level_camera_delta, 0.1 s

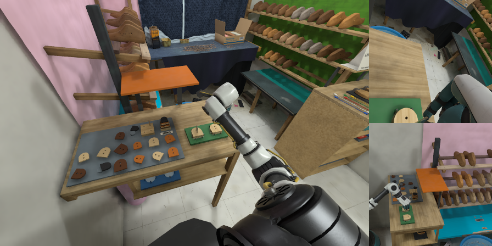R 169 494 569, 0 100 0, 30 0 95, 0, tips 15 36 125, 16 54 126, 6 44 71, -9 41 63, -21 40 57. Base. Head -31 44. Camera 624, 0 69 72, 100 0 0

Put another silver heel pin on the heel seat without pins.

R508510500499503499500t500502499i500498499m500500500l500500500 B500500500
